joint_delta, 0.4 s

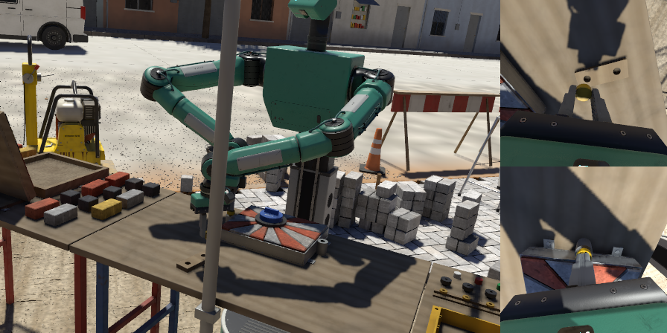R joints 83 32 -123 120 -117 62 -11, 402 -124 77, 0 1 -100, -95 -30 -1, 0. L joints 74 0 -99 56 -99 74 113, 660 -65 92, 1 0 -100, 80 -60 0, 26. Torso joints 810. Base. Camera 1891 610 748, -87 -39 -30, -44 89 9

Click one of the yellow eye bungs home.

R495499499494496497499501 L518644488744473506640490 B500500500
